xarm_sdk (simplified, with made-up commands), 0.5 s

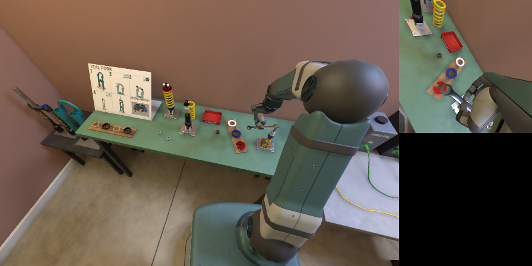R 513 -92 186, -43 -10 -90, 90 6 -43, 2, tips 18 33 108, 19 55 108, 7 45 63. Base. Camera 13 176 798, 60 3 -80, 4 -100 0
arm.set_servo_cartesian([513.2, -91.8, 186.2, -154.2, 3.6, 95.7])
arm.set_gripper_position(15)
arm.move_thumb(17.8, 33.3, 107.6)
arm.move_index(18.7, 55.2, 108.3)
arm.move_middle(6.6, 44.9, 62.8)
base.move(0.0, 0.0, 0.0)

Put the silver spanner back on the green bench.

arm.set_servo_cartesian([518.6, -92.1, 188.2, -154.2, 3.4, 94.5])
arm.set_gripper_position(3)
arm.move_thumb(18.8, 41.5, 102.1)
arm.move_index(19.3, 51.7, 106.2)
base.move(0.1, 0.0, 0.0)
